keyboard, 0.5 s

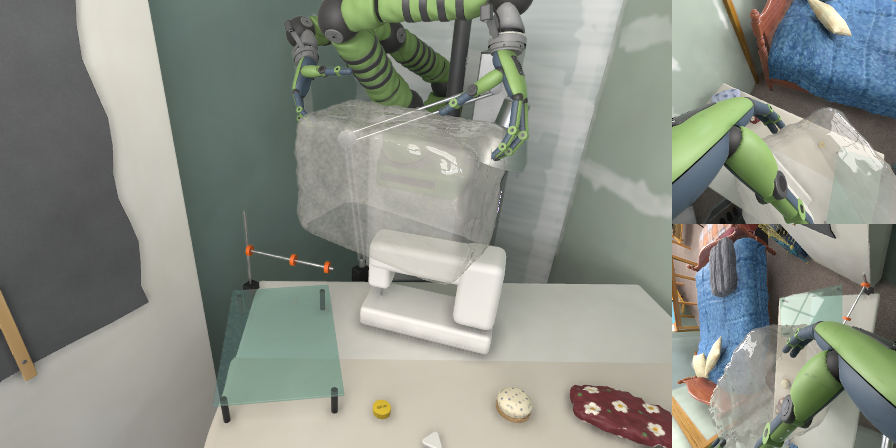R -11 212 1041, 66 21 -72, -56 78 -28, 118, tips 15 -28 141, 23 111 144, 6 110 143. L 255 233 821, -53 85 4, -61 -42 68, 118, tips 15 28 141, 22 -110 143, 5 -111 143. Camera 806, 0 47 89, 100 0 0

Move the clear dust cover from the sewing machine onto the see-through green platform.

R> a48 f1 s7 e12 middle 0 1 1 L> a100 f1 s54 e12 x10 index 1 0 1
